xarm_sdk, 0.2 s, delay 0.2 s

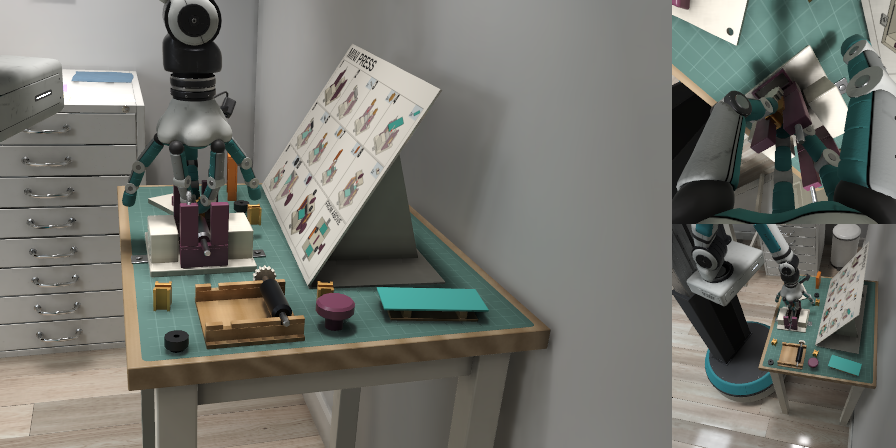R 388 95 69, 3 0 -100, 32 -95 1, 10, tips 0 -25 147, 89 -29 145, 7 5 146, -5 4 149, -89 -29 145. Base. Camera 594 -854 411, -1 94 -35, 100 3 7
arm.set_servo_cartesian([388.5, 95.4, 68.8, 179.6, -1.4, 18.4])
arm.set_gripper_position(54)
arm.move_thumb(0.0, -25.0, 147.2)
arm.move_index(88.9, -29.2, 144.8)
arm.move_middle(6.6, 4.6, 146.4)
arm.move_ring(-4.6, 4.0, 149.1)
arm.move_little(-89.2, -28.6, 144.9)
base.move(0.0, 0.0, 0.0)

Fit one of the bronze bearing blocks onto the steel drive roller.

arm.set_servo_cartesian([388.3, 96.2, 68.9, 179.7, -1.3, 18.4])
arm.set_gripper_position(37)
arm.move_thumb(1.0, -10.9, 140.2)
arm.move_index(88.6, -29.2, 145.0)
arm.move_middle(-3.2, -5.4, 138.2)
arm.move_ring(5.3, -16.9, 135.2)
arm.move_little(-89.4, -28.6, 144.8)
base.move(0.1, 0.1, 0.0)
